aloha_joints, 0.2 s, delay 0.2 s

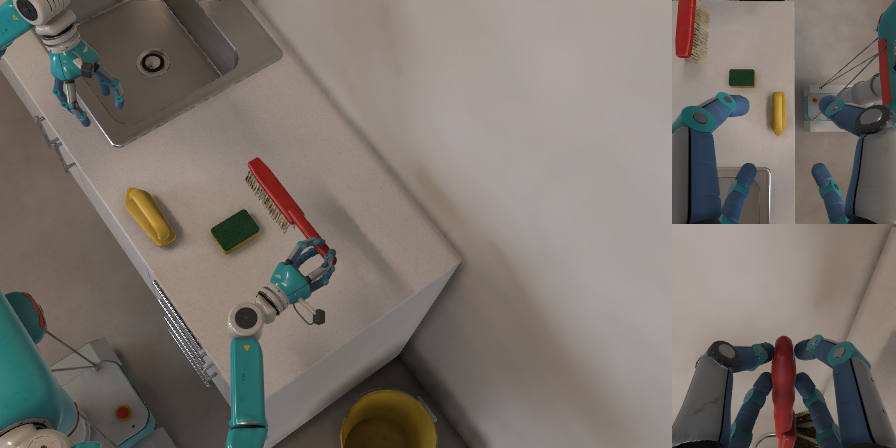R joints 69 60 -67 104 -2 -48 -48, 669 -223 261, 98 17 -6, -15 64 -75, 27, tips 0 -19 122, 21 0 122, 0 21 122, -20 0 122. L joints 91 54 -27 80 -65 113 -71, 442 200 433, 0 -52 -85, -70 -60 37, 80, tips 0 47 123, 46 0 123, 0 -46 123, -47 0 123. Torso joints 481. Camera 222 -621 1775, 30 26 -92, 80 -59 9
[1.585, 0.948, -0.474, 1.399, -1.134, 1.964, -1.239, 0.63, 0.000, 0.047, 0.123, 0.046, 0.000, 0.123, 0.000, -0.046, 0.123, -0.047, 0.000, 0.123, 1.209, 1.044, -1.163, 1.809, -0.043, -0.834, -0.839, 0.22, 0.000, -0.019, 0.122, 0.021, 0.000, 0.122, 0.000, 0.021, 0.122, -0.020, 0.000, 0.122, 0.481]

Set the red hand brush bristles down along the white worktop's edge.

[1.586, 0.949, -0.473, 1.401, -1.132, 1.964, -1.236, 0.63, 0.000, 0.046, 0.123, 0.046, 0.000, 0.123, 0.000, -0.047, 0.123, -0.047, 0.000, 0.123, 1.162, 1.063, -1.152, 1.857, -0.086, -0.851, -0.809, 0.09, 0.000, 0.003, 0.108, -0.012, 0.003, 0.102, 0.000, -0.014, 0.097, 0.014, 0.003, 0.098, 0.481]
